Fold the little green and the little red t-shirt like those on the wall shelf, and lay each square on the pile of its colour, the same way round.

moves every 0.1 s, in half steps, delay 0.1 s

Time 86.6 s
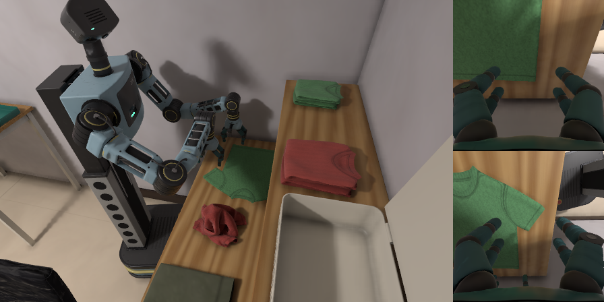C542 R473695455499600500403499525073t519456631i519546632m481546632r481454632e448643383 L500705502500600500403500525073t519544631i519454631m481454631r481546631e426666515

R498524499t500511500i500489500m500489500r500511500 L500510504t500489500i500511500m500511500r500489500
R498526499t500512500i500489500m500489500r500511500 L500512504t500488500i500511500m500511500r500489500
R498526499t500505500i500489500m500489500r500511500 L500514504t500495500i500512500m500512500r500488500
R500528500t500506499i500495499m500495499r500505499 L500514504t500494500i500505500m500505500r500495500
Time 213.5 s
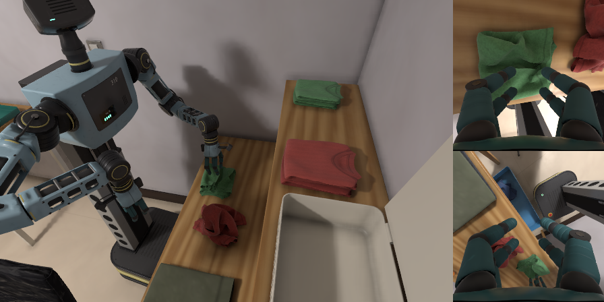C542 R417668371497600504429495571033t518476631i519525631m481524631r481476631e361603320 L479703450506597475475477406036t519526631i519474631m481474631r481526631e423659519

L508508543498502504500
L507508534
L505512524498500504500
L504518517498500506500
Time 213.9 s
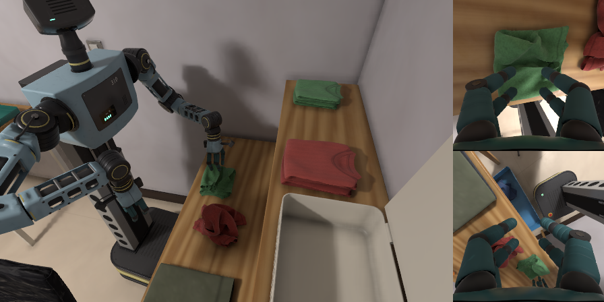C542 R417668371497600504429495571033t518476631i519525631m481524631r481476631e361603320 L480704456504596474475475406036t519526631i519474631m481474631r481526631e422658523

L501526513496500505500
L502532512495502507500
L500536509495502507500
L501536507495500507500
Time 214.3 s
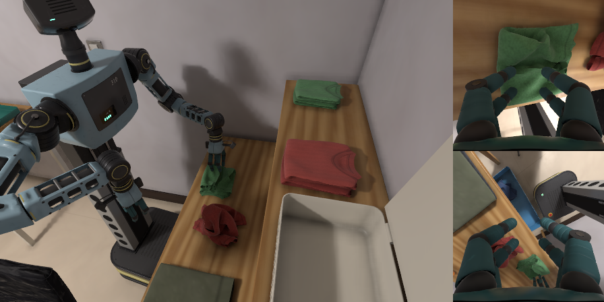C542 R417668371497600504429495571033t518476631i519525631m481524631r481476631e361603320 L480710458500596471475472407036t519526631i519474631m481474631r481526631e422658523

L500530504494500504500
L500522504497500503500
L497514501
L497506497
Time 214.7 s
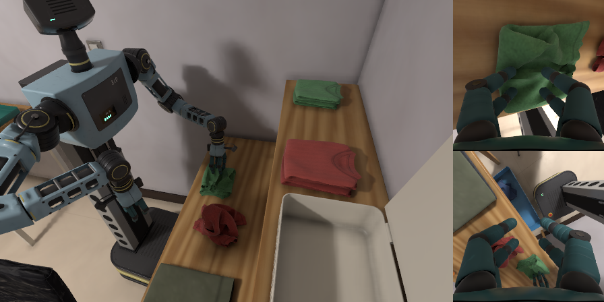C542 R417668371497600504429495571033t518476631i519525631m481524631r481476631e361603320 L481714458497595469476469408036t519526631i519474631m481474631r481526631e422658523

L496502489
L495500482
L492500477e506502492
L491500476
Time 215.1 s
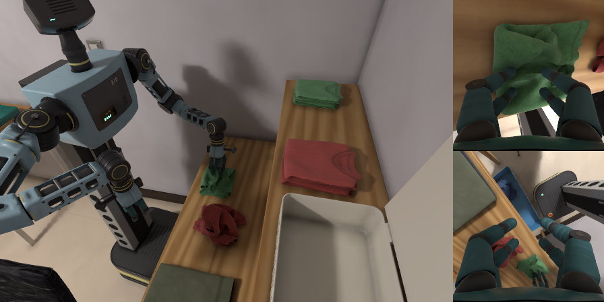C542 R417668371497600504429495571033t518476631i519525631m481524631r481476631e361603320 L480714456497595469476470408036t519526631i519474631m481474631r481526631e422658521

L491500476
L491500476
L492500477
L494498480
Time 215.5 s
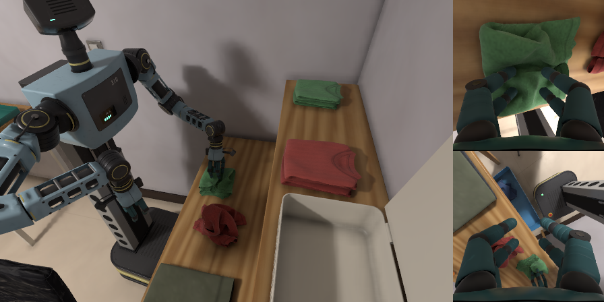C542 R417668371497600504429495571033t518476631i519525631m481524631r481476631e361603320 L479715451497595469476470408036t519526631i519474631m481474631r481526631e423659519

L496494485
L496488489
L495482491
L497478492
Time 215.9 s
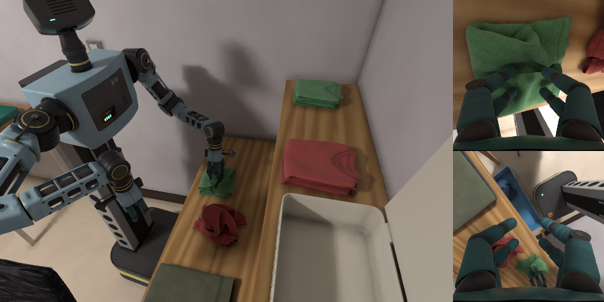C542 R417668371497600504429495571033t518476631i519525631m481524631r481476631e361603320 L478713449498595469476470408036t519526631i519474631m481474631r481526631e423659518

L496480494
L498482495
hold
hold
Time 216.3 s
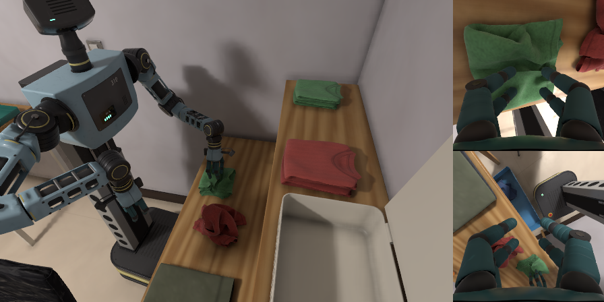C542 R417668371497600504429495571033t518476631i519525631m481524631r481476631e361603320 L478710448498595469476470408036t519526631i519474631m481474631r481526631e423659517

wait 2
L498498504
L500498511 B500498498
L501498518499498502500 B501496496
L500500524 B501494494
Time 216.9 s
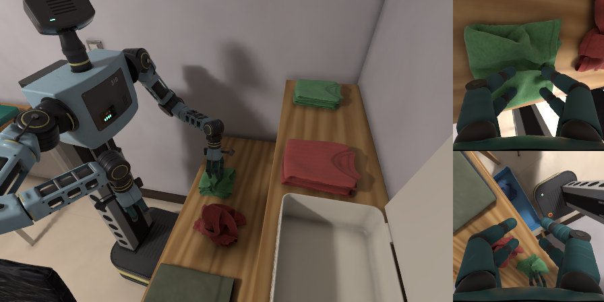C542 R417668371497600504430495571033t518476631i519525631m481524631r481476631e360603319 L478710448497595469476469408036t519526631i519474631m481474631r481526631e423659517

L501500533500496500500 B501492492
L501500542500496500500 B501490490
L503498549500494500500 B502489489
L504500556500494500500 B502488487
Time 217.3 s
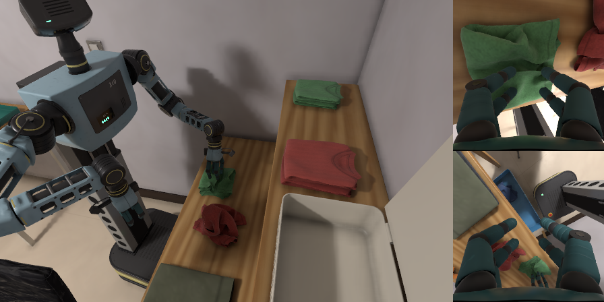C542 R414668366497600504432495573033t518476631i519525631m481524631r481476631e356603315 L478710447497595469475469408036t519526631i519474631m481474631r481526631e423658516

L506500561500492500500 B502486486
L504500567500492500500 B502485485
L503500569500492500500 B502485484
L504498571501492498500 B502484483
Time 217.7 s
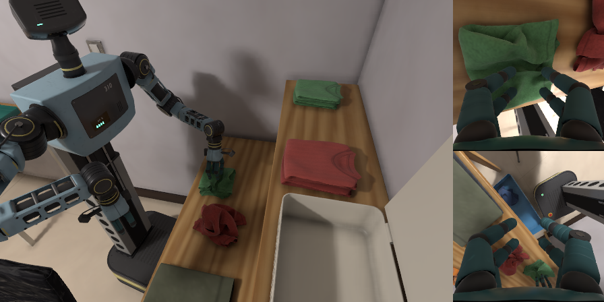C542 R409668358497600505435495576033t518476631i519525631m481524631r481476631e349603310 L478710446497595469476469408036t519526631i519474631m481474631r481526631e421656514

L505498574501492498500 B503484484
L505498574500492500500e485478546 B503484484
L508500573500492500500e485476544 B502485484
L507500569500492500500 B502486485
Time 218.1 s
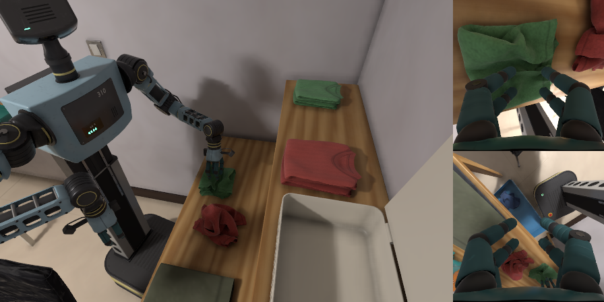C542 R403668349497600505439495579033t518476631i519525631m481524631r481476631e341603304 L478710446497595468475469408036t519526631i519474631m481474631r481526631e420653512

L504500565502492501500 B502487486
L504500561502494501500 B502487487
L503500554500494500500 B501489489
L502500546500494500500 B501491491
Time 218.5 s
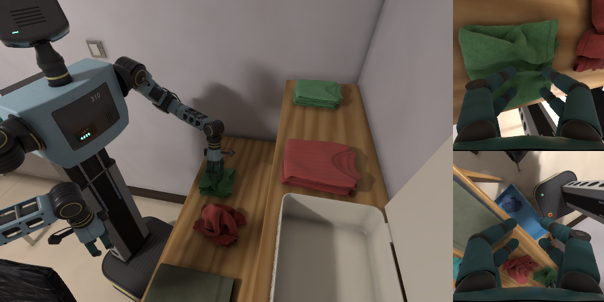C542 R398668342498600505442495581033t518476631i519525631m481524631r481476631e334603300 L478710446497595469475469408036t519526631i519474631m481474631r481526631e419650510

L503500538 B501492492
L502500531 B501494494
L502498520500498500500 B501496496
L501500513
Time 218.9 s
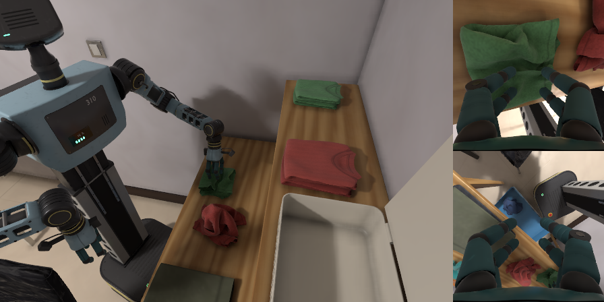C542 R395668338498600505444495582033t518476631i519525631m481524631r481476631e331603298 L478710447497595468476469408036t519526631i519474631m481474631r481526631e418648509

hold
hold
hold
hold
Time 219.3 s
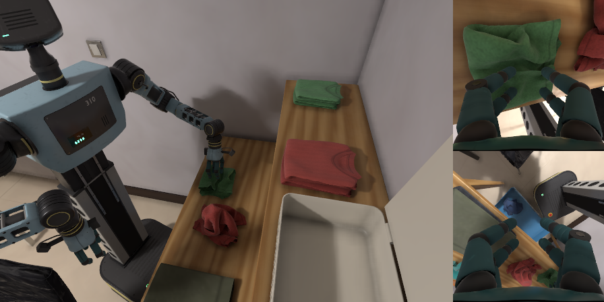C542 R395668338498600505444495583033t518476631i519525631m481524631r481476631e331603298 L478710448497595468476468408036t519526631i519474631m481474631r481526631e418648509

hold
L502496512497500503500t500502500i500498500m500498500r500502500
L507492525492500503500
L514486543484500506500
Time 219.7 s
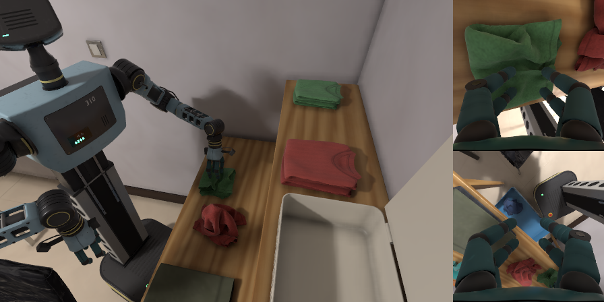C542 R395668338498600505444495583033t518476631i519525631m481524631r481476631e331603298 L478709449496594467476467409038t519528631i519473631m481473631r481527631e417648510

L517484557479500508500
L520484563476502511500
L518488564474502510500
L518494558474502509500
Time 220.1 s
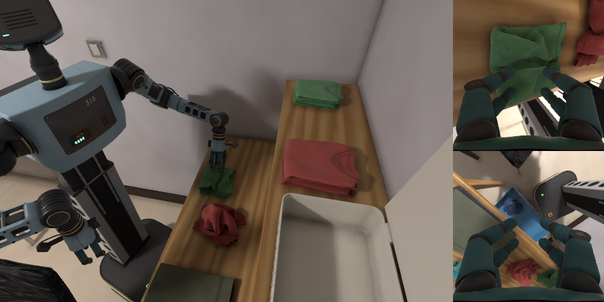C542 R395668338498600505444495583033t518476631i519525631m481524631r481476631e331603298 L481707459491589455478454414040t519528631i519472631m481472631r481528631e417645513

L515500550474500509500
L513504545474500509500
L511508544474500509500
L510512542474500509500
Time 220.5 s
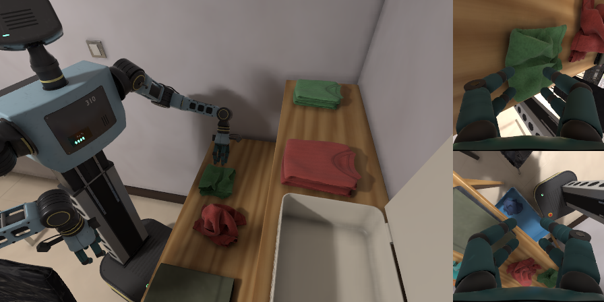C542 R395668338498600505444495583033t518476631i519525631m481524631r481476631e331603298 L484707467486580442480440422040t519528631i519472631m481472631r481528631e418645512

L508512536477500508500
L508510527481500505500
L505506519486500503500
hold
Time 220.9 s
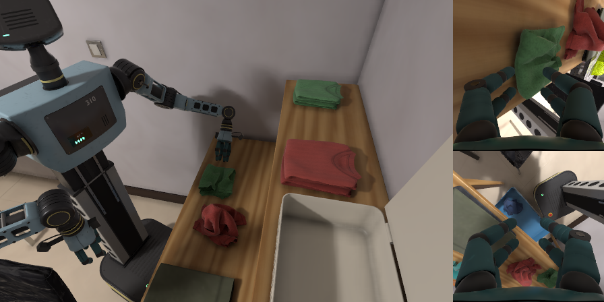C542 R395668338498600505444495583033t518476631i519525631m481524631r481476631e331603298 L486709472483572432482430431040t519528631i519472631m481472631r481528631e422646510

hold
hold
hold
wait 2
L497500497507500499500t500497499i500505499m500504499r500495499
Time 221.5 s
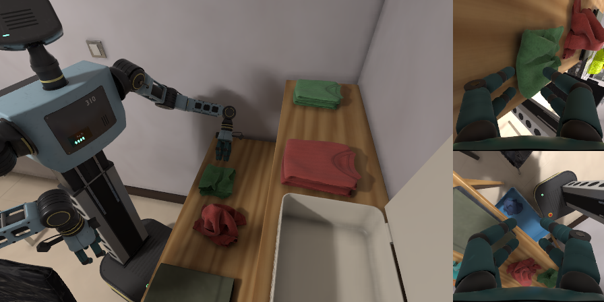C542 R395668338498600505444495583033t518476631i519525631m481524631r481476631e331603298 L486709472483571431483429431040t519528631i519472631m481472631r481528631e422646510

L496500494512500497500t500489497i500518495m500518495r500482495
L495500487524500495500t500496500i500507499m500506499r500493499
L493500482532500492500t500488497i500519494m500519494r500481494
L491500474540500489500t500503502i500493502m500493502r500507502
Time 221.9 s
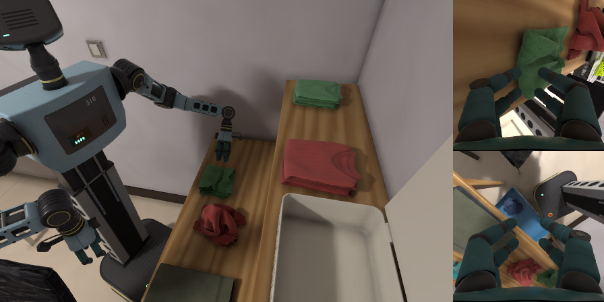C542 R395668338498600505444495583033t518476631i519525631m481524631r481476631e331603298 L485710471484577438482436425022t519521630i519483629m481482629r481517629e421646511

L490500472545500487500m500492503
L490502472547500488500t500507502
L491502474544500489500
L494506478540500489500
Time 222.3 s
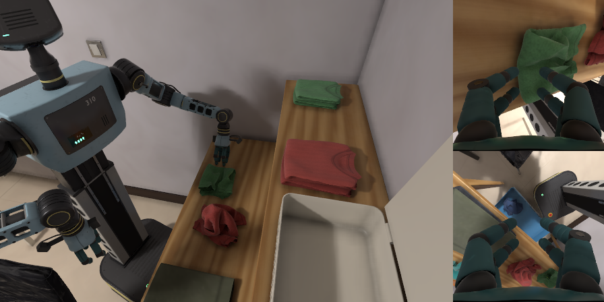C542 R395668338498600505444495583033t518476631i519525631m481524631r481476631e331603298 L484711467491592463478462410031t519524631i519477631m481476631r481523631e419643514

L495510482537500490500
L494514484534500491500
L495516487532500492500
L496518489527500492500
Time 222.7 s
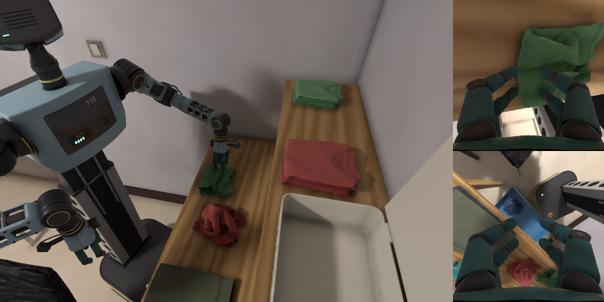C542 R395668338498600505444495583033t518476631i519525631m481524631r481476631e331603298 L484713464495598481476480405032t519525631i519476631m481476631r481524631e421643513

L497520492522500494500
L496522494515500496500
L497522497
L498522499505500498500
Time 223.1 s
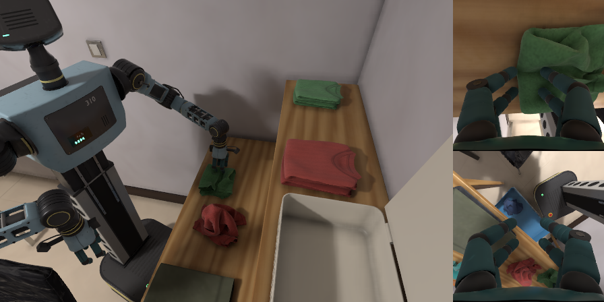C542 R395668338498600505444495583033t518476631i519525631m481524631r481476631e331603298 L483717463498600494476494403032t519525631i519476631m481476631r481524631e424645511

L498520499
L498518499
L497514501
hold
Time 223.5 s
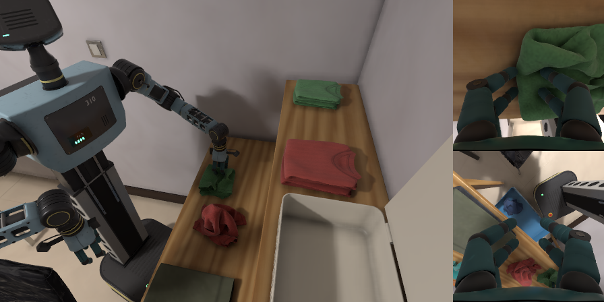C542 R395668338498600505444495583033t518476631i519525631m481524631r481476631e331603298 L483720463499600495476495403032t519524631i519476631m481476631r481524631e424646509

hold
Lr500501501
Lr500502501
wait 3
L499504502493500501500r500502501
L499504502488500503500t500496501i500504501m500506500r500496501
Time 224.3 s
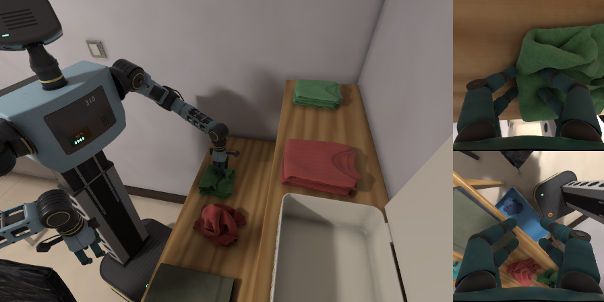C542 R395668338498600505444495583033t518476631i519525631m481524631r481476631e331603298 L483720463499600494476494403032t519524631i519476631m481476631r481524631e424646509

L498504499488500503500t500496500i500504500r500496500
L497504497t500495500i500505500r500495500
L497502497t500494500i500506500m500506500r500495500
L497502497m500506500r500495500
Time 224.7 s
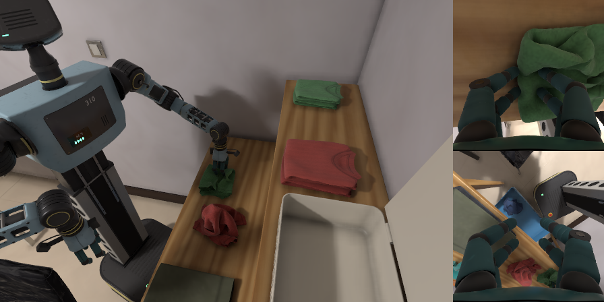C542 R395668338498600505444495583033t518476631i519525631m481524631r481476631e331603298 L483720462497599488476488404024t519521631i519480631m481481631r481520631e423646510

L497504497t500495500i500505500m500506500r500495500
L497504497t500494500i500506500m500506500r500495500
L497504497t500494500i500506500m500506500r500495500
L497504497t500494500i500506500m500507500r500495500
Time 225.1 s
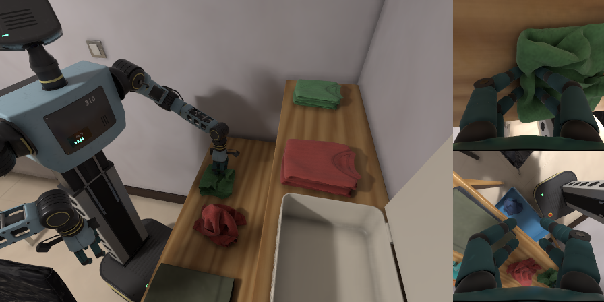C542 R395668338498600505444495583033t518476631i519525631m481524631r481476631e331603298 L483720461497599488476488404014t519516632i519486631m481486632r481516631e423647509

L497506497t500493499i500506500m500507499r500494500
L497506497t500498499i500506500m500508499r500494500e504498500
L497506497i500507499m500504498r500493499
L497508497t500499499i500508499r500498499
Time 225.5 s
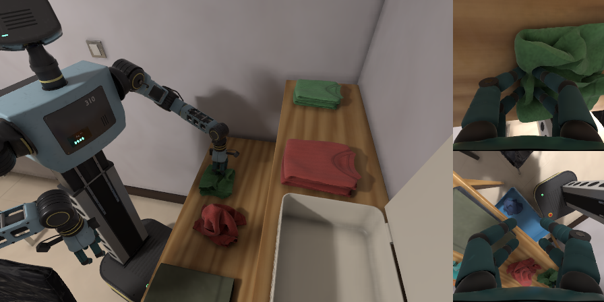C542 R395668338498600505444495583033t518476631i519525631m481524631r481476631e331603298 L483720461497599488476488404007t519513632i519490632m481488633r481514632e423646509

Li500508499r500499499
Lt500494498i500510495m500513495r500489496
Lt500483492i500524485m500528485r500474487
Lt500475486i500535473m500539474r500463476
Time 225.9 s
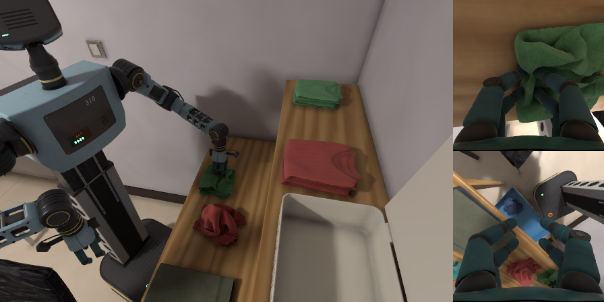C542 R395668338498600505444495583033t518476631i519525631m481524631r481476631e331603298 L483720460497599488476488404004t519513631i519493632m481489632r481512631e424646509

Lt500473485i500537471m500540471r500461473
Lt500474485r500462473
Lt500475485
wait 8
L497502501498500499500
L498496499496500500500
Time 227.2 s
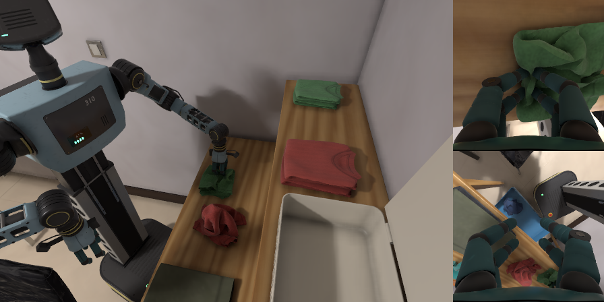C542 R395668338498600505444495583033t518476631i519525631m481524631r481476631e331603298 L483720460497599488476488404001t519511630i519494630m481491631r481511631e423646509

L498488499493500501500
L499478497491500500500
L497468497490500502500
L498460495488500502500
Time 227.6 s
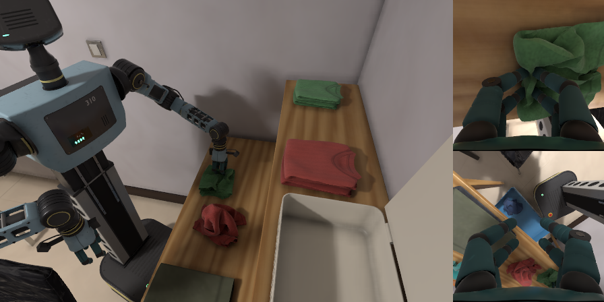C542 R395668338498600505444495583033t518476631i519525631m481524631r481476631e331603298 L483718460497599484476484404001t519511630i519495630m481491631r481511631e423645511

L496458494488500502500
L499456493489500500500
L499456493492500499500
L497456492494500498500
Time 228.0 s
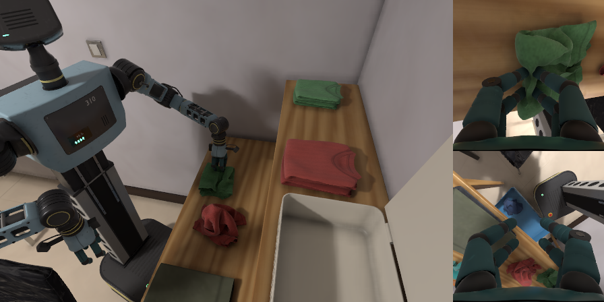C542 R395668338498600505444495583033t518476631i519525631m481524631r481476631e331603298 L482711458496598478476478405001t519511630i519495630m481491631r481511631e422644513

L498454488495500496500
L499454487496500494500i500535473
L498452484496502494500
L499450482494502493500
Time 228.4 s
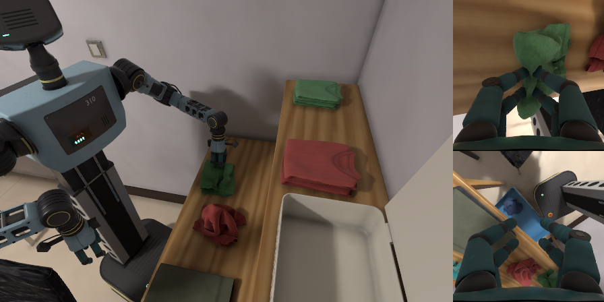C542 R395668338498600505444495583033t518476631i519525631m481524631r481476631e331603298 L482703456499597476475477406001t519511630i519495630m481492631r481511631e421642514

L501448483495502491500
L503446484495502491500
L504446486496502489500
L503446488496502489500
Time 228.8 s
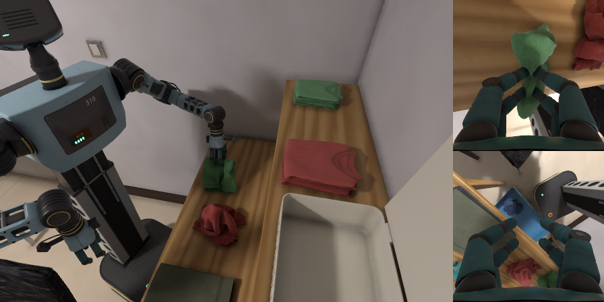C542 R395668338498600505444495583033t518476631i519525631m481524631r481476631e331603298 L483694453504596474473475407001t519511630i519495630m481492631r481511631e421641515

L506442492497504488500
L508438491497504486500
L512434492501506483500e512484512
L515430491502508479500
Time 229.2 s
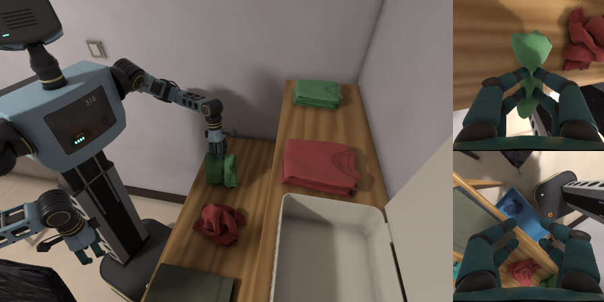C542 R395668338498600505444495583033t518476631i519525631m481524631r481476631e331603298 L484684451510595472469476408000t519511630i519495630m481492631r481511631e421640517

L517428490503508477500
L519430491503510477500
L517436492505508478500
L516442494506508481500
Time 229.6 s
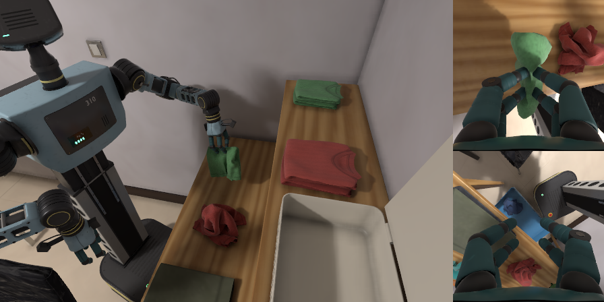C542 R395668338498600505444495583033t518476631i519525631m481524631r481476631e331603298 L488673450521594473462483409000t519511630i519495630m481492631r481511631e425637518

L511454494505506485500
L508468497503506488500
L503482497
L500492500
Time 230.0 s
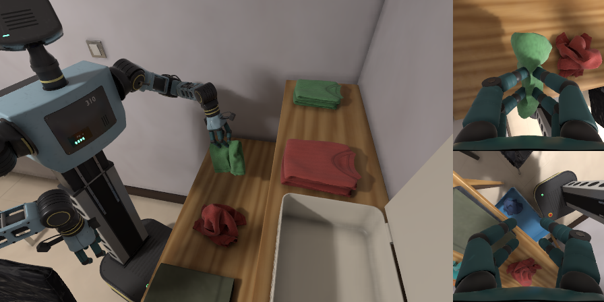C542 R395668338498600505444495583033t518476631i519525631m481524631r481476631e331603298 L490665449528593475458489410000t519511630i519495630m481492631r481511631e427635518

hold
hold
hold
hold
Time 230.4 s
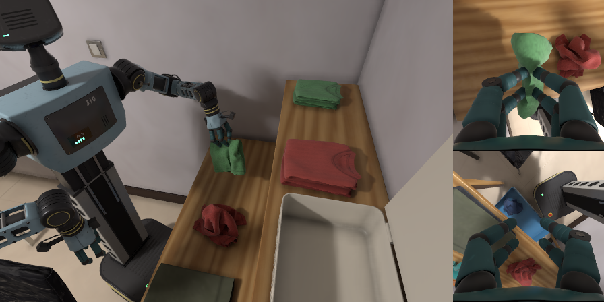C542 R395668338498600505444495583033t518476631i519525631m481524631r481476631e331603298 L490665449529592475457489410000t519511630i519495630m481492631r481511631e427635518

hold
hold
hold
hold
